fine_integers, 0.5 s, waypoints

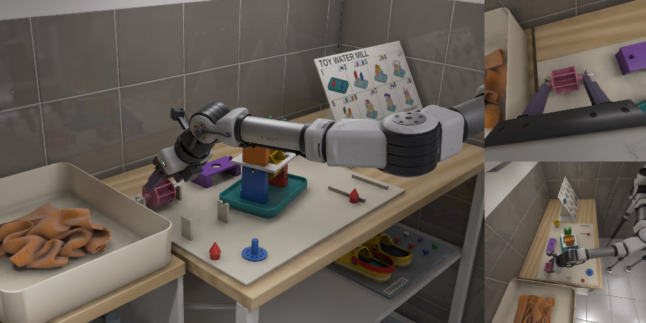R 844 401 73, 65 -6 -76, -9 -100 0, 66. Base. Camera 27 1183 590, 57 -73 -38, -78 -62 2
84418,40121,7325,29109,-1336,10814,6640,0,0,0

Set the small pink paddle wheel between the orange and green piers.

85131,40075,5453,29132,-1334,10829,6640,-6,11,3
